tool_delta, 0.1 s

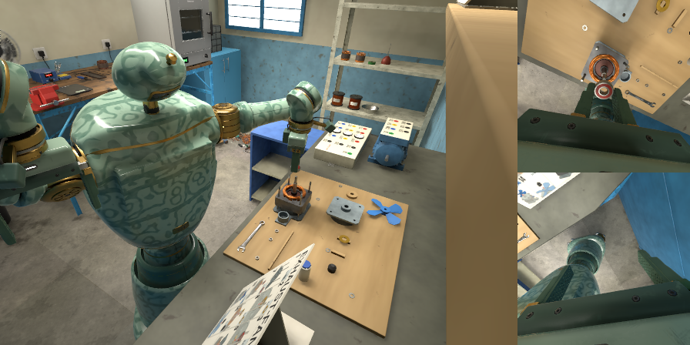R -323 317 327, 0 100 0, -72 0 -69, 110. L 128 446 711, 0 100 0, -26 0 -97, 30. Base. Camera 633, 2 56 83, 100 -3 0

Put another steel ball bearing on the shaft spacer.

R500500500500500500500 L502500503500500500496 B500500500
